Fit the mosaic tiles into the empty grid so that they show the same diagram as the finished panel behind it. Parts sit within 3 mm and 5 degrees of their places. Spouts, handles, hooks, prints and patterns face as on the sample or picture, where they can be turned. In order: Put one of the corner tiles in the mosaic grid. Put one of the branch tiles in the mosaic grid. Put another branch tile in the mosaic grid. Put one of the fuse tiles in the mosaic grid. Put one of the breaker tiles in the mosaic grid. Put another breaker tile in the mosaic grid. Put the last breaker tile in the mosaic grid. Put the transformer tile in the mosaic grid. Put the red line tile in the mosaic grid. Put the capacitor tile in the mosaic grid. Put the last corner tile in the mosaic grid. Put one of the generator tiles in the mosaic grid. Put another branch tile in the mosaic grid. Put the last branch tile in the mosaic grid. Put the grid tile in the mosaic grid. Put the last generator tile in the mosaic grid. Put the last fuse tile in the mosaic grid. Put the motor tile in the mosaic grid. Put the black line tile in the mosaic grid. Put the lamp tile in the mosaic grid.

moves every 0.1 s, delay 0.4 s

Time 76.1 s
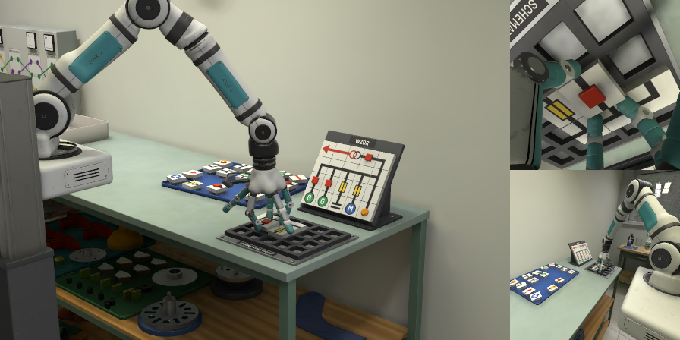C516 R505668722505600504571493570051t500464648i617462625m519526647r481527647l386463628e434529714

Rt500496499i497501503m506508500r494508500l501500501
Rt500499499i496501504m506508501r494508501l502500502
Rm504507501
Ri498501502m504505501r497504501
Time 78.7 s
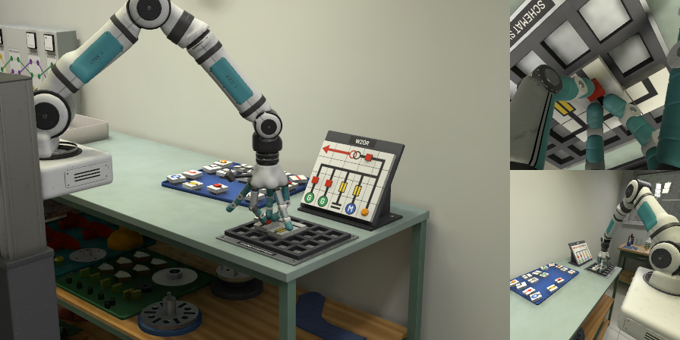C516 R505666722500600500570500571017t500485643i607465634m511514644r490513644l391465633e434530715

Rt500484509l494498494
Rt500482510m502503502r497504502
R499511500t500477510m504505502r496506502l496499496
R499504500t500471510m506509502r493509502l496499496
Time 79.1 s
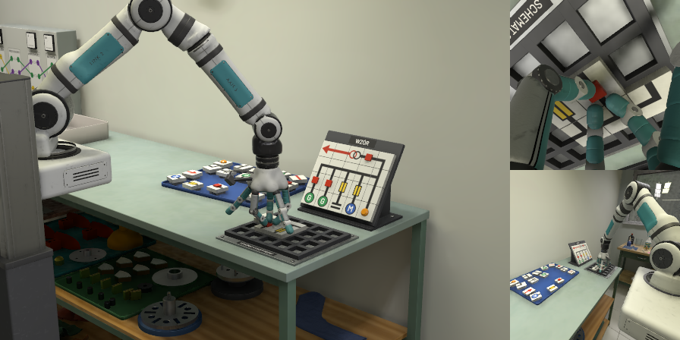C516 R505668722501600500570500571019t500487641i609465632m512516645r489516646l392465633e436531716

R497495500t500465509m509512501r491512501
R494479507t500474503m509512500r492511500l496499496
R491465518t500493497r494508499
R486468533t500506496r497504499
R481482545500501500500t500509497m501501500r499501500
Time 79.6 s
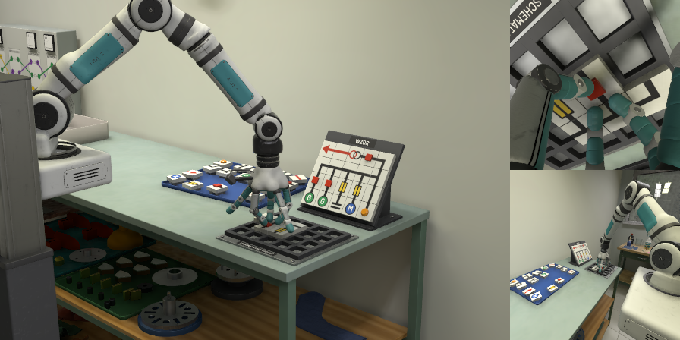C516 R505668722500600500570500571033t500476647i609465633m514520647r485520647l391465632e436531716

R480493551500502500500
R480497552500502500500
R479499551
R479499551501502500500
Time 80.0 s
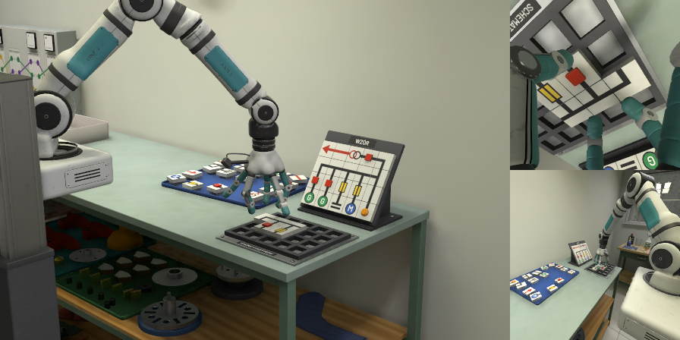C516 R502657730500600500570499571065t500456648i609465633m523531647r477531647l390465632e428524719

R479499551501502500500
R480499551501502500500
R480499551
R480499551500502501500
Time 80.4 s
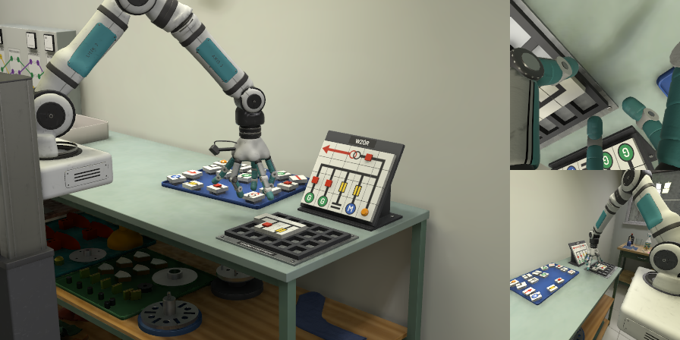C516 R493656753501600499572500569061t500461647i609465633m523531647r477531647l390465632e423522728

R480500551500502501500
R480500551501502500500
R480501551
R480504550501501500500
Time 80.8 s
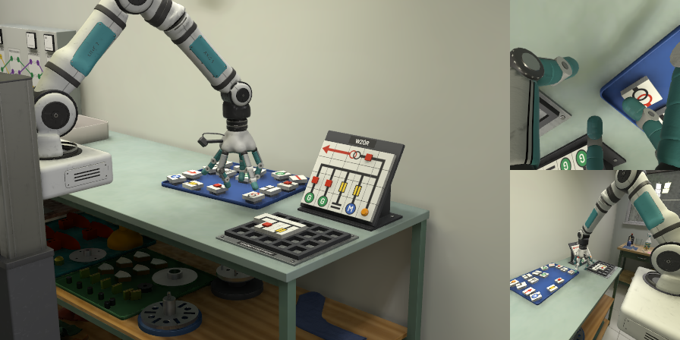C516 R484655776501600500574500567061t500461647i609465633m523531647r477531647l390465632e419523738

R481512546
R484519539501501500500
R491521523
R497518507
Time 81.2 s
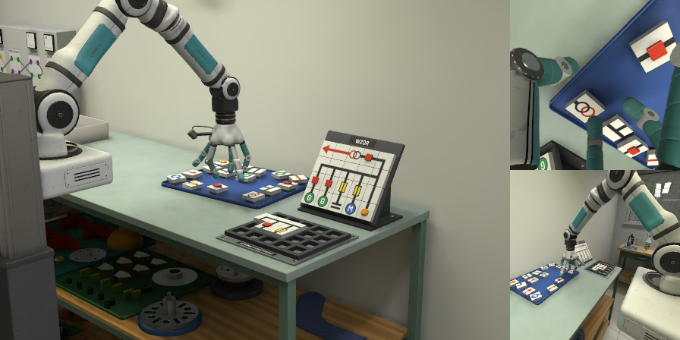C516 R475656798501600500576500565061t500461647i609465633m523531647r477531647l390465632e417526749

R500510498
hold
hold
R500499499
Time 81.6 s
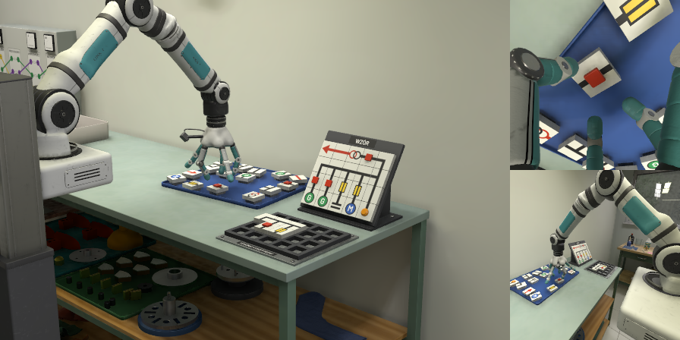C516 R469663815501600500577500564061t500461647i609465633m523531647r477531647l390465632e416533759

hold
hold
R500499498
R501499497
